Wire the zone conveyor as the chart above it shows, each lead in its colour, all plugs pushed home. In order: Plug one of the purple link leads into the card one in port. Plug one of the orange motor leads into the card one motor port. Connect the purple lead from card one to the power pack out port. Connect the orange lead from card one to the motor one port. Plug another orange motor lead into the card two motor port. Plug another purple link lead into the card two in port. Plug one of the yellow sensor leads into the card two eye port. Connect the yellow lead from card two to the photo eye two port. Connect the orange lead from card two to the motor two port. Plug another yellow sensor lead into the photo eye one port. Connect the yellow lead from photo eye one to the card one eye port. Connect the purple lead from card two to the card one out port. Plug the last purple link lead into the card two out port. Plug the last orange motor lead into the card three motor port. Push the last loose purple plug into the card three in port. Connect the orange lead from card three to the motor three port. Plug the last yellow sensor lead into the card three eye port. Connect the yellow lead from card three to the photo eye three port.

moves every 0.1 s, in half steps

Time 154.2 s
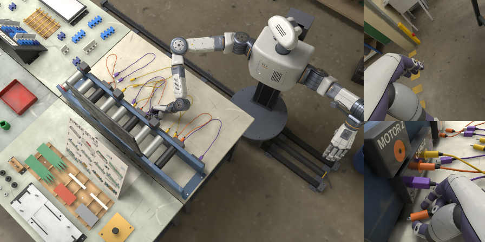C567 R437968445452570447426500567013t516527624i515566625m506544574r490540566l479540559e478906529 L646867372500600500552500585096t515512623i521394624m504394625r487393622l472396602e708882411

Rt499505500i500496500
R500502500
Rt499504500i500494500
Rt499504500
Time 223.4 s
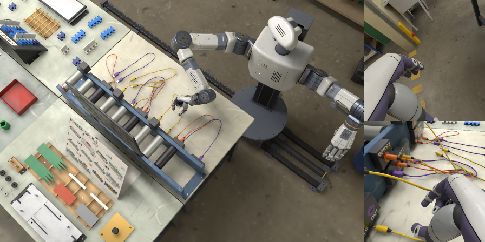C567 R474944449457580458429500571019t515523624i515571626m506543574r490540565l478539560e482886521 L646867372500600500552500585096t515512623i521394624m504394625r487393622l472396602e708882411

R482576458500494500500
R465558444500496500500
R455538437500496500500
R454524439
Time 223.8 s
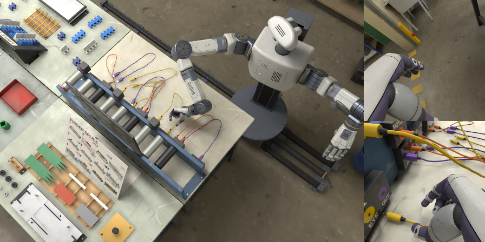C567 R468960437459580456426500568019t515523624i515571626m506543574r490540566l478539560e482892512 L646867372500600500552500585096t515512623i521394624m504394625r487393622l472396602e708882411

R464512454
R474506470
R487502485
hold
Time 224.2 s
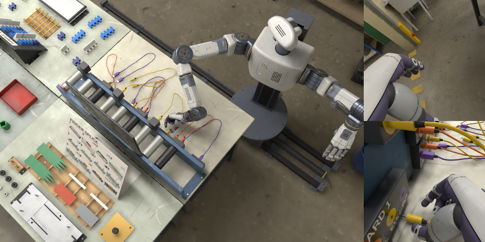C567 R462962430459580456426500567019t515523624i515571626m506543574r490540566l478539560e483894507 L646867372500600500552500585096t515512623i521394624m504394625r487393622l472396602e708882411

hold
hold
R496512494498498499500t500504500i500494500
R493524490498496499500
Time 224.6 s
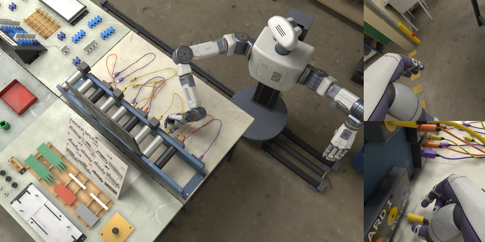C567 R462964429460580455425500567016t515525624i515568626m506543574r490540566l478539560e483894507 L646867372500600500552500585096t515512623i521394624m504394625r487393622l472396602e708882411

R494526493500496500500i500494500
R499520497t500503501i500494500
R501514498t500503501i501494500
Rt500504500i501493500
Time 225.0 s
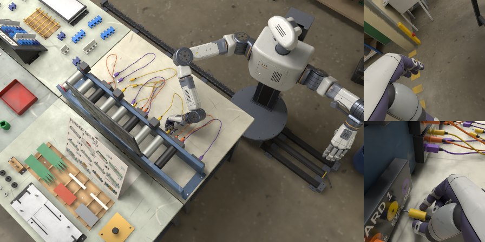C567 R461967429460579454425500566009t516529625i515562626m506543574r490540566l478539560e483896506 L646867372500600500552500585096t515512623i521394624m504394625r487393622l472396602e708882411

R500506500t499506500i500493500
Rt499506500i500493500
Rt499502499i500497499
Rt500509497i502490496m500500499r500500499l501500499
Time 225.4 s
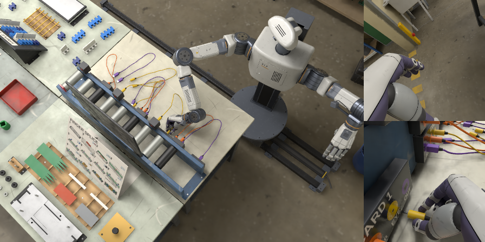C567 R462967429460579454425500566005t516531625i516557626m506543574r490540566l478539560e483896506 L647867372500600500552500585096t515512623i521394624m504394625r487393622l472396602e708882411

Rt500517494i503483493m501500497r500500497l501500497
Rt501524491i504479490
R497502501500500500500i504480491m500500497r500500497l501500497
R499498502i504479491m500500497r500500497l501500497
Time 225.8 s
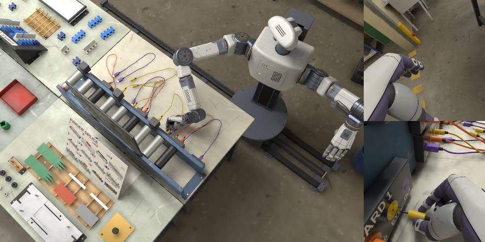C567 R462968429460579454425500566002t517532624i516555625m506544570r490540562l479539556e483897506 L646867372500600500552500585096t515512623i521394624m504394625r487393622l472396602e708882411

R504494506m500500497r500500497
R510486511t500519494i503482493m500500497r500500497l500500498
R512464512t500512497i502487496m500500497r500501497l500500498
R514446509t501510497i502489496m500500497l500500498
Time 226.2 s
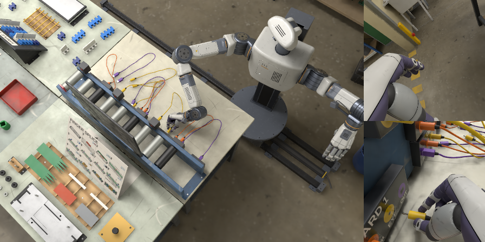C567 R463962431460579454425500566003t515532625i516556626m506544566r491540558l479539553e483895508 L646867372500600500552500585096t515512623i521394624m504394625r487393622l472396602e708882411

R527452499501504498500m500500497l500501498
R539470492504506497500i502490496m500500497r499501499
R524486482t502513496i502489496m500501498r499501499
R499496479t502512497i502490497l500501499
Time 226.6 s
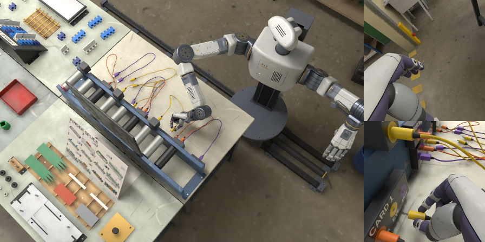C567 R469956429460580456426500568004t515532624i516556626m507545563r490541557l479540552e484891506 L647867371500600500552500585096t515512623i521394624m504394625r487393622l472396602e708882411

R491502487m500501499r500501499
Rt501511497l500501499
Ri501489496r500502499
hold
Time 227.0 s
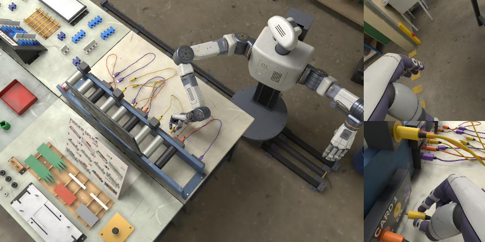C567 R468957428460580456426500568004t515532624i517556626m507545563r490543556l478541551e485892505 L646867372500600500552500585096t515512623i521394624m504394625r487393622l472396602e708882411

R498500499500502500500
R497500496500506500500
R497500496500508500500
R497498496500510500500
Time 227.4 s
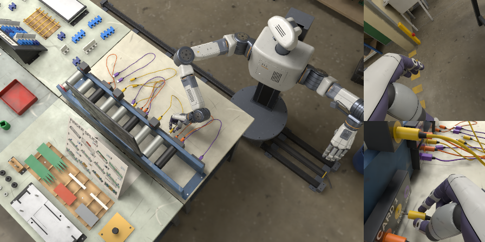C567 R467957427458580457429500570004t515532624i516556626m507545563r490543556l478541551e485892504 L646867372500600500552500585096t515512623i521394624m504394625r487393622l472396602e708882411

R497500496500510500500
R494500493t502511497
R493500492500502500500
R493500492500502500500
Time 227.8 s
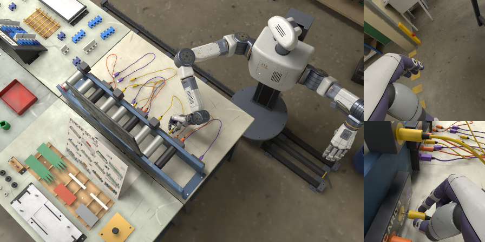C567 R466956426457580459432500574004t516532625i516556626m507545563r490543556l478541551e486892501 L646867372500600500552500585096t515512623i521394624m504394625r487393622l472396602e708882411

R494500493500502500500
R496500494
hold
Rt504513496i502487495
Rt504515495i503485494
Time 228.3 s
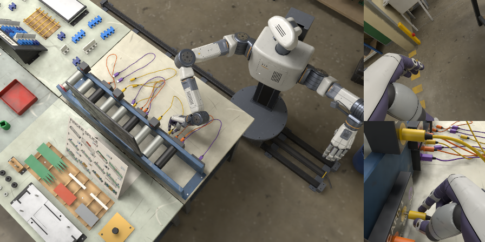C567 R465956425456580460433500574004t515532624i516556626m507545563r490543556l478541551e486892500 L646867372500600500552500585096t515512623i521394624m504394625r487393622l472396602e708882411

Rt504520493i503481492
Rt505527490i505474488
R497502496t505530487i506471485
R495502496500502500500
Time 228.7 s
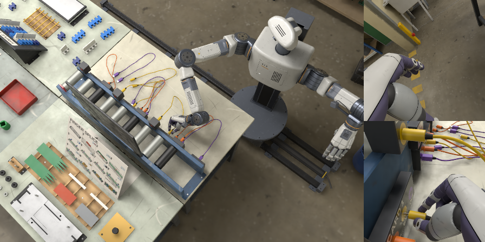C567 R465956425456580460433500574002t515533624i516556626m507545562r490543556l478541551e487893500 L646867372500600500552500585096t515512623i521394624m504394625r487393622l472396602e708882411

R495502496
R496504494
R494504493
R494502493
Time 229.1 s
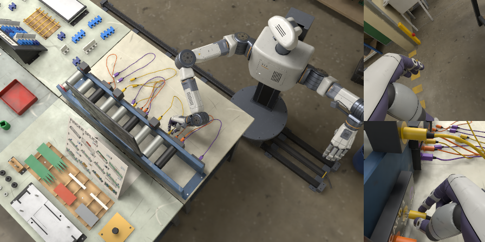C567 R465957424456580460433500575002t515534624i516556626m507545562r490543556l478541551e487893499 L647867372500600500552500585096t515512623i521394624m504394625r487393622l472396602e708882411

R496502494
R495502491500502500500
hold
R495502491
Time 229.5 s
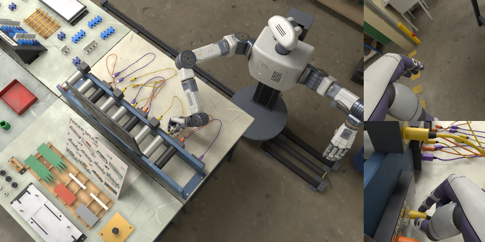C567 R465957424456581461434500575002t515534624i516556626m507545562r490543556l478541551e487893498 L647867372500600500552500585096t515512623i521394624m504394625r487393622l472396602e708882411

R493502490
Rt507528488
hold
hold
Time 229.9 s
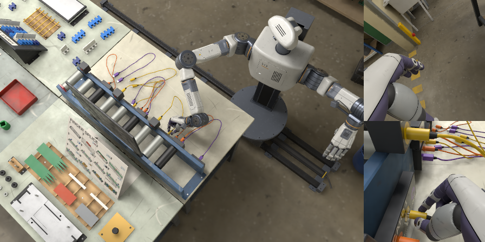C567 R465957424456581461434500575002t515534624i516556626m507545562r490543556l478541551e487893498 L647867372500600500552500585096t515512623i521394624m504394625r487393622l472396602e708882411

Rt508534483i508465479
R493504492t508536482i508463478
R492504489t509536482
hold
